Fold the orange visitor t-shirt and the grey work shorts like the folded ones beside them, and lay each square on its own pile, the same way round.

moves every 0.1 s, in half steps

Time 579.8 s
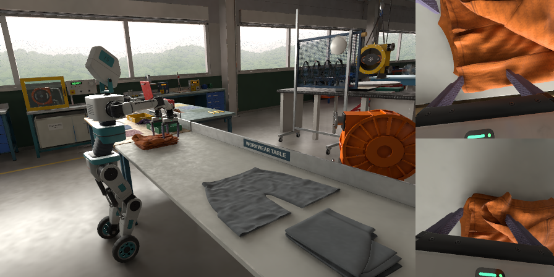C514 R411637814496600497415495447126e404551744 L383638850502600501415502447126e309555859

L507506506
hold
hold
hold
R504496501 L503500505
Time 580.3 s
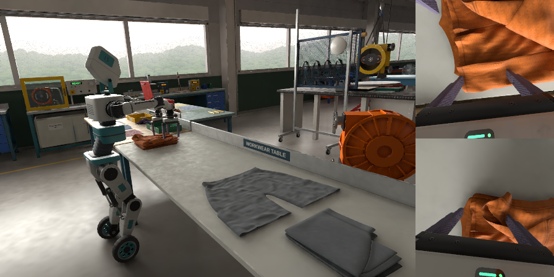C514 R412637814496600497415495447126e404551744 L383638850502600501415502447126e310555859

R504488501 L503494505
R500478500 L501484502
R498468500 L500472500
R499456498 L498462500
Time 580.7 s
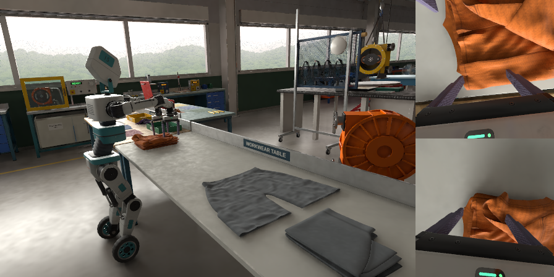C514 R412631814496600498415496447126e405548743 L384634851503600502415503447126e309553860

R497452495500500498489 L499456498500498500489e496470501
R499452487 L496454491500492500500
R502452476500500498476 L491454486500486502476
R506454456 L487454476500482502500
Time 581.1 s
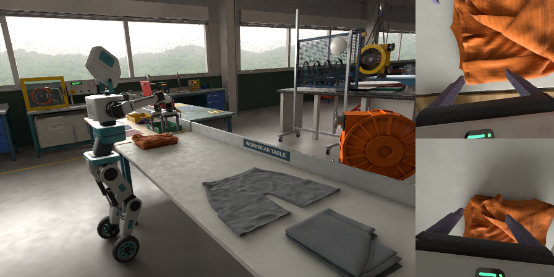C514 R412621810498600498415498447126e407541738 L382624849502600502419503441112e308547860

R510456439502500499463 L481456467500482502465
R516460424e531460421 L479460458498482500500
R516464415500498498460e526462414 L476464451498480501488
R514470413500498498460e521468410 L475472447500480502500
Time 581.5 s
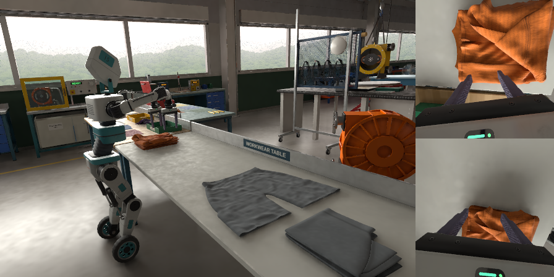C514 R415612793500600500415500447086e413533721 L378615839502600501429502430076e305542861

R514474413500500498470e516478413 L476480445500480502491
R512478421 L478488446498478501500
R510482430498500500494 L478496446498476501494
R509486434 L481500442498474500500
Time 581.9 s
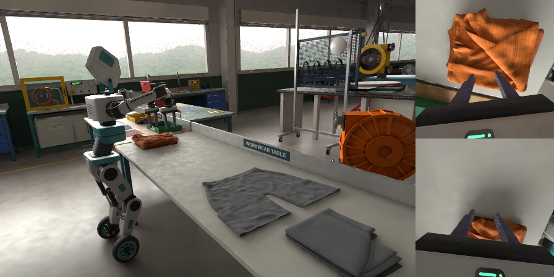C514 R418607776501600501415502447060e416529703 L373613827501600501442502418061e305540860

R507486436498500500494 L484502439498470500494e512488491
R504488437 L485504433500470500500
R504488439500500502494 L485506431500470500494
R504490439 L487508425498470500500
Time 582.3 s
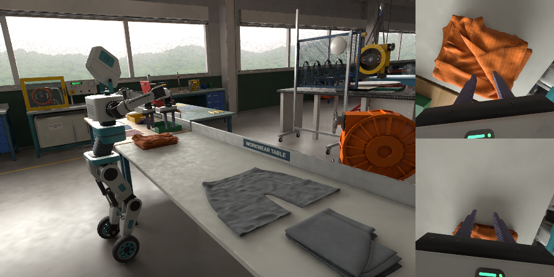C514 R419605763501600501415501447048e416529689 L369614812502600502462502407049e309537858

R503490441500500500495 L488508421498470501494
R501492443498500500500 L488510419500470502500
R501494445498500500496e489500450 L490514420500472500496e541492466
R499496452 L492516428498474500500e538496468
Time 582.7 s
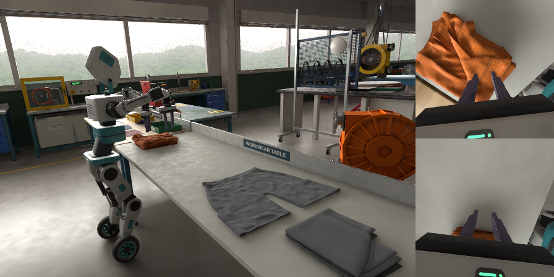C514 R420603750501600501415502447039e414530676 L367617794501600502483502401039e318536851

R499496459500500502497 L492514437498478500500e534498469
R499498467 L494514447498482500500
R500500475 L495512458498486500497
R499500485 L497508470500492500500
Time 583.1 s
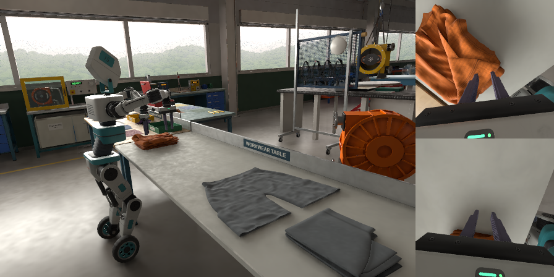C514 R419603744501600501415501447036e412532669 L366619784501600501496501400036e324536845

R498500489 L498506481500496500500
L500502492
hold
L500500500
hold
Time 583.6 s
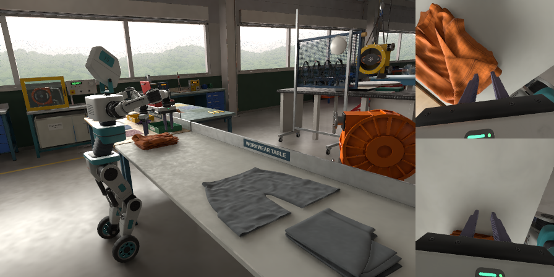C514 R419603743501600501415501447036e412532667 L366620782501600501497501400036e326536843

L500502500
L500514502
L501530504
L503542505498498501500
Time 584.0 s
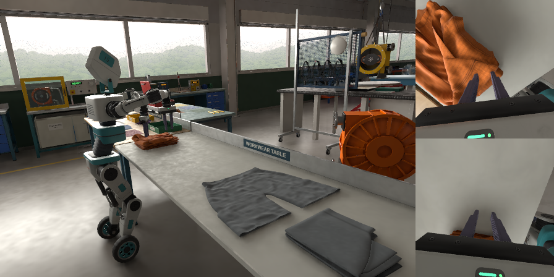C514 R419603743500600501415501447036e412532668 L366624782501600501497501400036e326538844

L503548505
L503544505
L503534505
L501520502
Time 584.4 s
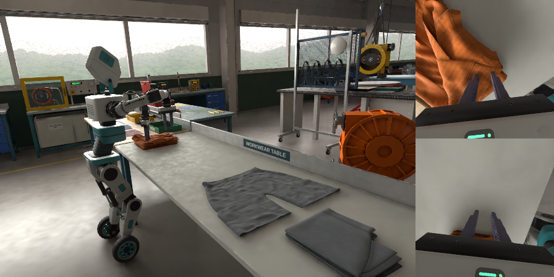C514 R419603743500600501415501447036e412532668 L366633784500600500498500400036e327544844

hold
hold
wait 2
L500502500
L500504500
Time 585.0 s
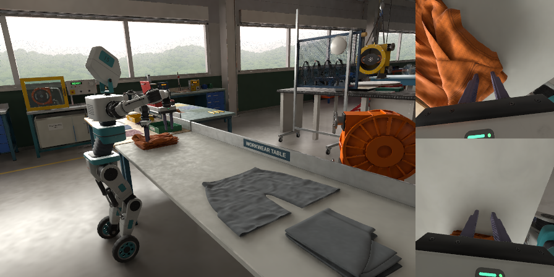C514 R419603743500600501415501447036e412532668 L366633783500600500498500400036e327544844

L500506500
L500506500
L500506500
L500506500
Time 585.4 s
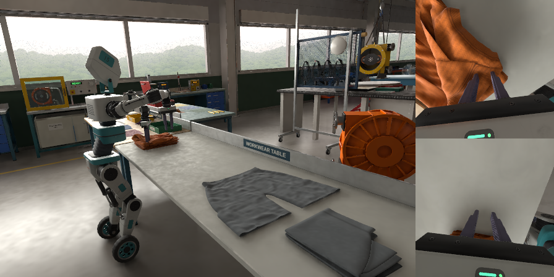C514 R419603743500600501415501447036e412532668 L367635783500600500498500400036e327545844

L500508500
L500508500
L500506500
L500506500
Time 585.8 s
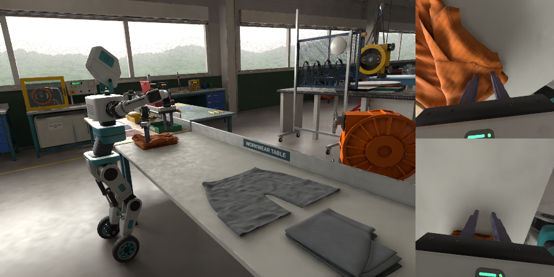C514 R419603743501600501415501447036e412532668 L366636783500600500498500400036e328546844

L500506500
L500506500
hold
L500506500
L500506500500500500494
hold
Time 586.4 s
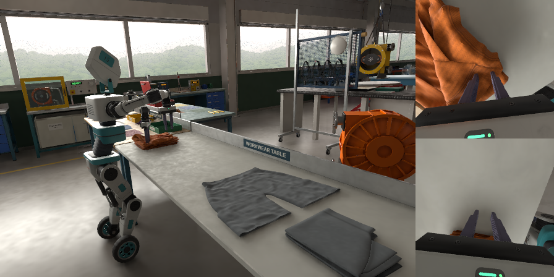C514 R419603743501600501415501447036e412532668 L366636783500600500498500400036e328546844

hold
L500506500
hold
hold
L500506500500500500495
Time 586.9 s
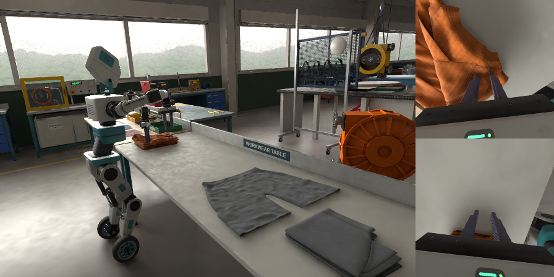C514 R419603743501600501415501447036e412532668 L366636783500600500498500400030e328546844

hold
hold
L500506500
L500506500500500502493
hold
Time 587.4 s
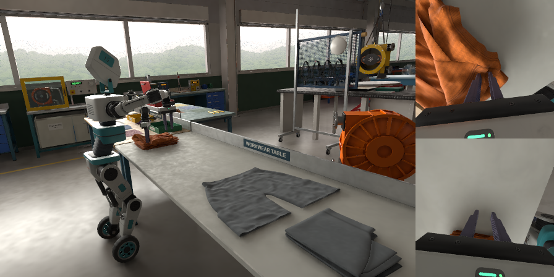C514 R419603743501600501415501447036e412532668 L367636783500600500498500400020e328547844

L500506502500500500500
hold
L500506500500500500495
hold
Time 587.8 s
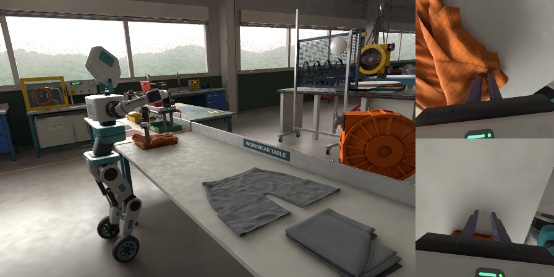C514 R419603743501600501415501447036e412532668 L367637783500600500498500400017e328547844

hold
hold
L500506502500500500492
L500506502500500500492
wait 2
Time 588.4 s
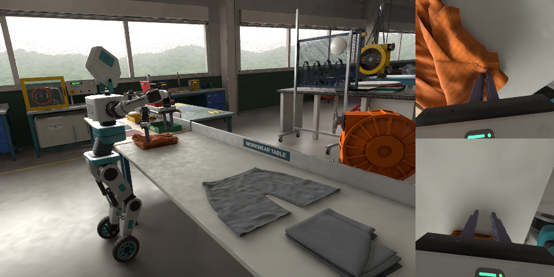C514 R419603743501600501415501447036e412532668 L367637783500600500498500400008e328547844

hold
hold
hold
hold
hold
L500508502
hold
L500506502
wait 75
L501500504
L501494506
L502486509500500500495
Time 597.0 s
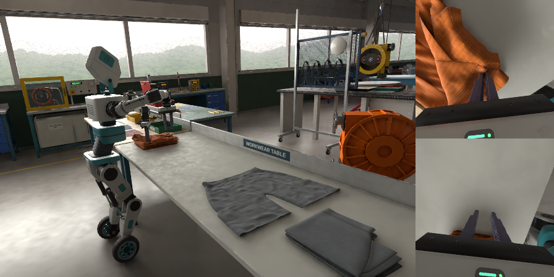C514 R419603743500600501415501447036e412532668 L367635784500600500498500400007e327546844

L504478511
L504472511
L504474511
L502478509
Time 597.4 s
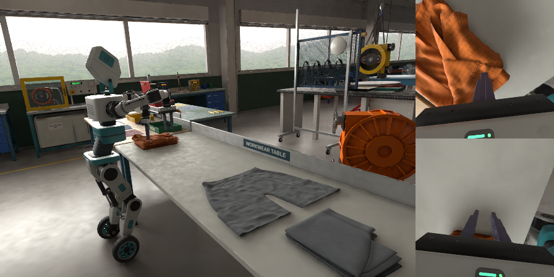C514 R419603743500600501415501447036e412532668 L367630786500600500498500400000e325544846

L501484506
L501492504502502500500
hold
hold
